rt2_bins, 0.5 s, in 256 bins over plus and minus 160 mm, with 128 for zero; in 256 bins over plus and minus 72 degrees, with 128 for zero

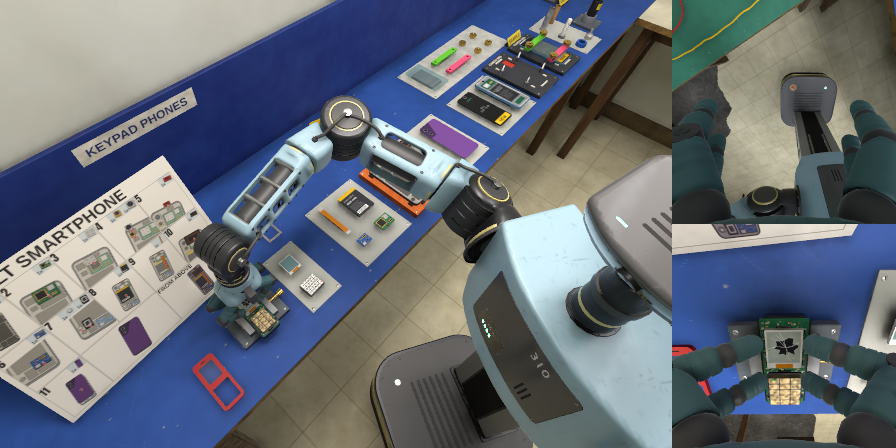R 513 -265 843, 0 0 -100, -87 -50 0, 29, tips 19 -23 109, 19 22 109, -19 22 109, -19 -22 109. L 363 194 1124, 0 0 -100, 0 -100 0, 112, tips 19 66 131, 19 -66 131, -19 -66 131, -19 66 131. Base. Camera 434 82 1600, -17 -53 -83, -96 28 2

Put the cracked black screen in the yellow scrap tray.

0 128 128 119 128 128 128 183 128 126 129 128 132 129 128 131 129 128 124 130 128 128 128 128 128 128 0 128 128 128 128 128 128 128 128 128 128 128 128 128 128 128
